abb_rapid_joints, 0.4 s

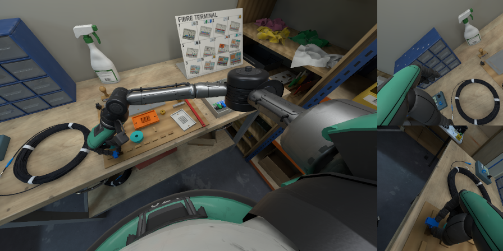R joints 75 11 -90 92 85 -52 -19, 352 175 932, -1 0 -100, -11 99 1, 2, tips 15 32 125, 17 55 125, 6 43 73, -10 40 65, -21 39 58. L joints 94 86 -42 117 89 -105 37, 361 377 1302, 0 -1 -100, -99 -16 0, 96, tips 15 12 123, 21 -106 124, 4 -106 125, -13 -107 122, -28 -104 102. Torso joints 319. Base. Head -18 52. Camera 94 -23 1364, 54 -19 -82, -30 -95 2
T_ROB_R: MoveAbsJ [75.4,10.8,-90.1,91.8,84.6,-51.6,-19.4], vmax, fine, tool0;
T_ROB_R: g_MoveTo 2.3;
T_ROB_R: Set_thumb [14.8,31.9,125.1];
T_ROB_R: Set_index [16.9,55.0,125.2];
T_ROB_R: Set_middle [6.3,43.5,72.8];
T_ROB_R: Set_ring [-9.8,40.4,64.5];
T_ROB_R: Set_little [-21.0,39.2,58.3];
T_ROB_L: MoveAbsJ [94.5,86.2,-41.9,116.7,89.0,-105.1,36.6], vmax, fine, tool0;
T_ROB_L: g_MoveTo 96.0;
T_ROB_L: Set_thumb [15.1,12.0,123.1];
T_ROB_L: Set_index [21.1,-105.7,124.2];
T_ROB_L: Set_middle [4.0,-106.2,125.3];
T_ROB_L: Set_ring [-12.5,-106.9,121.5];
T_ROB_L: Set_little [-28.1,-104.4,102.2];
Set_torso [318.8];
Set_base [0.0,0.0,0.0];
Set_head [-17.6,51.9];

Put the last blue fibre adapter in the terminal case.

T_ROB_R: MoveAbsJ [76.5,11.1,-88.7,93.0,85.4,-53.0,-18.6], vmax, fine, tool0;
T_ROB_R: g_MoveTo 0.0;
T_ROB_R: Set_thumb [15.4,40.2,122.7];
T_ROB_R: Set_index [16.9,49.0,123.0];
T_ROB_R: Set_middle [6.3,43.5,68.8];
T_ROB_R: Set_ring [-9.8,40.3,60.5];
T_ROB_R: Set_little [-20.9,39.2,54.7];
Set_base [0.2,0.0,0.0];
